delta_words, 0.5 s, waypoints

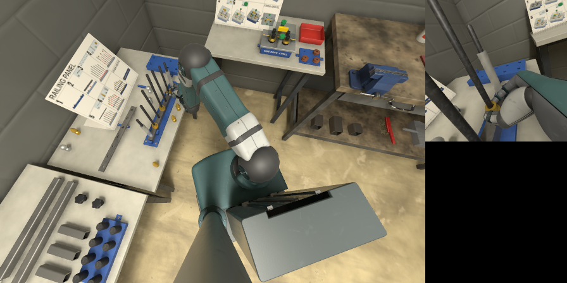R -259 759 619, -86 44 24, 27 1 96, 8, tips 15 30 124, 15 62 126, 6 44 63. Base. Camera 814, 0 93 36, 100 0 0

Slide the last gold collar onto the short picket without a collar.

R right 0 open 13t500491500i500510499m500497504
